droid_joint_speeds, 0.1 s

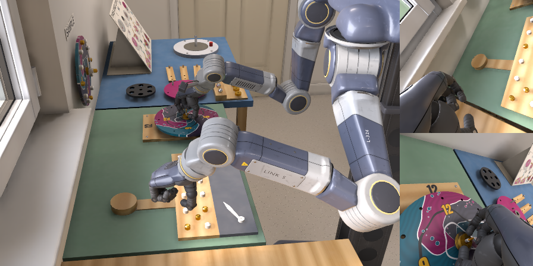R joints 8 10 -22 102 -27 -91 54, 467 -215 28, 0 1 -100, 71 -70 -1, 9, tips 18 29 107, 18 63 108, 7 43 65, -10 40 58, -21 39 53. L joints 86 57 -72 98 76 -78 -30, 447 365 140, 0 0 -100, -85 53 0, 12, tips 17 -28 107, 18 -66 108, 6 -43 74, -10 -40 66, -22 -39 60. Torso joints 596. Base. Camera 358 1080 760, 4 -85 -52, -100 -5 -1

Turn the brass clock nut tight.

[0.07, -0.07, -0.03, 0.10, 0.01, 0.08, -0.14, 0.89, 0.000, -0.020, 0.005, 0.000, 0.025, 0.005, 0.000, 0.000, 0.000, 0.000, 0.000, 0.000, 0.000, 0.000, 0.000, 0.02, 0.00, 0.00, 0.03, 0.00, -0.01, 0.01, 0.87, 0.000, 0.000, 0.000, 0.000, 0.000, 0.000, 0.000, 0.000, 0.000, 0.000, 0.000, 0.000, 0.000, 0.000, 0.000, -0.001, 0.000, 0.000, 0.00]
